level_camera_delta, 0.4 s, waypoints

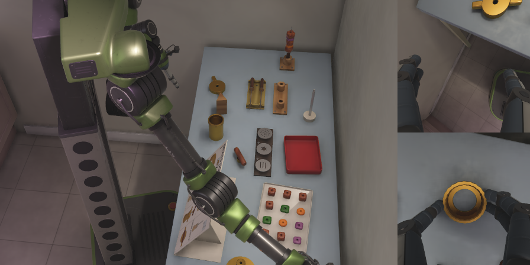R 290 1627 733, 21 98 3, 15 0 -99, 63, tips 0 -40 145, 12 40 147, -12 40 147. L -162 1524 1628, 31 88 37, 26 30 -92, 126, tips 0 75 145, 12 -74 147, -12 -74 147. Base. Camera 2409, -3 76 64, 100 3 0

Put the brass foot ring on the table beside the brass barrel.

R500458499500500500485t500511498i500490499m500490499 L501458500500500500500
